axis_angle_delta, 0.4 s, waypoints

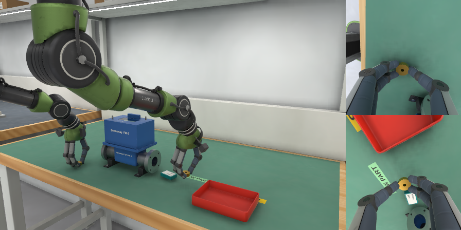R 451 -307 48, 6 10 -99, -89 46 -1, 17, tips 0 -17 144, 12 18 146, -12 16 146. L 414 126 17, -3 -8 -100, 100 4 -4, 17, tips 0 17 145, 12 -17 146, -12 -15 146. Base. Camera -292 -606 404, 89 42 -21, 42 -91 0

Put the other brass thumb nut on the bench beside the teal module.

right position: 0.2 0.0 -1.3; rotation: -0.12 0.99 0.00 2.5; gripper: 0.3; thumb: 0.0 1.3 -0.6; index: 0.0 -1.3 -0.5; middle: 0.0 -1.0 -0.4
left position: 0.0 0.0 -0.1; rotation: -0.41 0.91 0.05 0.1; gripper: 0.2; thumb: 0.0 -0.4 -0.1; index: 0.0 0.4 -0.1; middle: 0.0 0.4 -0.1
base: 0.0 0.0 0.0
